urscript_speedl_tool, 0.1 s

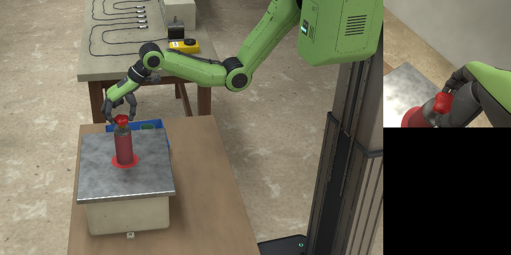R -222 816 1309, -2 100 1, -97 -1 -26, 41, tips 16 20 124, 24 75 126, 6 75 125, -10 43 56. Base. Camera 1170, 0 55 84, 100 0 0

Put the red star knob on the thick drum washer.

speedl(in_tool([0.001, -0.008, 0.025, 0.00, 0.00, 0.00]), a=5)
rq_move(187)
set_thumb([0.000, 0.000, 0.000])
set_index([0.000, 0.000, 0.000])
set_middle([0.000, 0.000, 0.000])
set_ring([0.000, 0.000, 0.000])
set_base([0.000, 0.000, 0.00])
